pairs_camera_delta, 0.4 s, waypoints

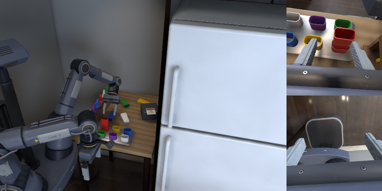R -205 283 996, -3 84 54, -21 52 -83, 110. L -226 116 1638, -14 95 -28, -99 -11 13, 62. Base. Camera 1114, 3 -84 -54

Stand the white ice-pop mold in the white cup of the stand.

R: position x=+0 y=+0 z=+0 rotation rx=+0.0 ry=+0.0 rz=-0.1 | L: position x=+82 y=-13 z=+114 rotation rx=+6.6 ry=-22.3 rz=-13.5 | base forward=+0 left=+0 turn_left=+0.0
